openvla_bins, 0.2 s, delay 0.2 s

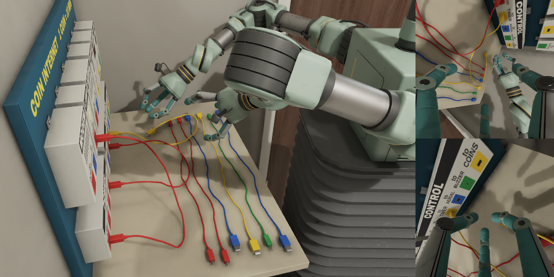R -192 -93 1091, -73 68 9, 55 51 66, 28, tips 0 -22 147, 19 11 147, -19 11 147. L -6 -67 928, -66 18 73, -70 -51 -50, 110, tips 0 63 147, 54 -32 146, -55 -31 147. Base. Camera 1504, 0 -81 -58

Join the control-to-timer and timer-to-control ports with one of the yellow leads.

134 132 135 130 129 121 50 128 128 128 128 128 128 128 128 128 128 128 128 128 128 128 197 128 128 128 128 128 128 128 128 128 128 128 128
